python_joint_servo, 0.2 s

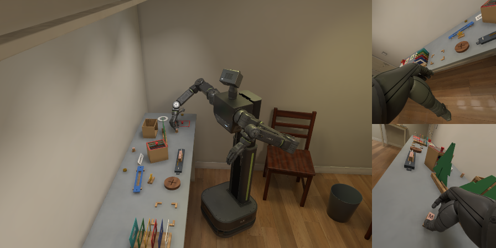R joints 80 102 -111 108 131 -39 -48, 334 -401 909, -17 30 -94, 87 49 0, 19, tips 13 17 104, 13 61 106, 6 37 62, -8 34 56, -18 33 51. L joints -65 59 94 137 89 -81 17, 301 421 1128, 0 0 -100, -100 0 0, 81, tips 13 10 103, 18 -89 104, 3 -90 105, -11 -90 102, -24 -88 86. Torso joints 765. Base. Camera 1054 1402 2079, -36 -79 -50, -91 42 -2
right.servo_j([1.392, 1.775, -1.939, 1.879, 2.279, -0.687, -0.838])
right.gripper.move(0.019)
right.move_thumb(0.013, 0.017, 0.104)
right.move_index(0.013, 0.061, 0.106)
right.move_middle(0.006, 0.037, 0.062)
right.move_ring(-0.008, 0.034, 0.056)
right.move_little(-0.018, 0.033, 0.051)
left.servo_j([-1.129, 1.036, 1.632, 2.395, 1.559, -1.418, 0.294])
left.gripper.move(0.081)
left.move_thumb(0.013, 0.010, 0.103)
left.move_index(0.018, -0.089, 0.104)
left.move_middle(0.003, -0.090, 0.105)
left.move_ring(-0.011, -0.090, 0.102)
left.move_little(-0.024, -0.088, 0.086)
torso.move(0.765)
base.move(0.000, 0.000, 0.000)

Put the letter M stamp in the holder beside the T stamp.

right.servo_j([1.384, 1.740, -1.995, 1.841, 2.333, -0.635, -0.908])
right.gripper.move(0.011)
right.move_thumb(0.013, 0.022, 0.104)
right.move_index(0.013, 0.057, 0.105)
right.move_little(-0.017, 0.033, 0.050)
